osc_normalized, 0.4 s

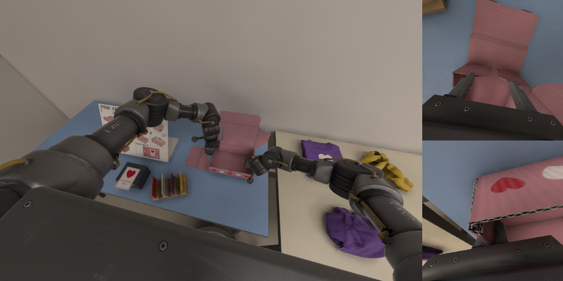R 565 -126 31, 50 -2 -87, -2 100 -4, 10. L 554 115 85, 1 -3 -100, 100 2 1, 77. Base. Camera 122 17 774, 60 14 -79, 23 -97 0

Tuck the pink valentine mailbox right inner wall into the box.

[0.000, -0.001, 0.002, 0.007, 0.000, -0.004, 0.76, 0.004, 0.000, -0.045, -0.002, 0.000, -0.005, -0.18, 0.000, 0.000, 0.000]
